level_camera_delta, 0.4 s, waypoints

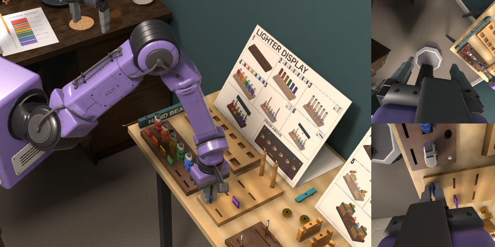R 63 1189 960, 0 100 0, 86 0 51, 14. L -276 901 1372, 0 100 0, 86 0 -51, 94. Base. Camera 1225, 0 69 72, 100 0 0

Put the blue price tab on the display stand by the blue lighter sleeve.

R500500500500500500486 L500500500 B500500500
